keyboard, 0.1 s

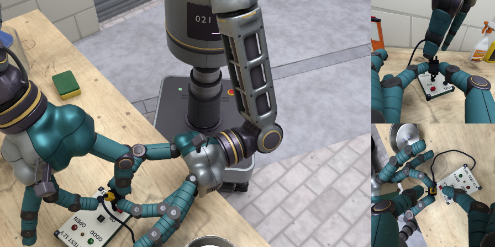R -166 617 315, 36 93 -10, -90 32 -29, 46, tips 0 -38 231, 37 160 210, 0 36 235, -37 161 209. L -134 663 338, -90 5 -43, -43 -16 89, 20, tips 0 27 231, 37 -124 232, 0 -21 234, -37 -124 232. Camera 1682, 0 78 63, 100 0 0

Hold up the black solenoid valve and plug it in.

R> a4 r10 index 0 1 0 L> x15
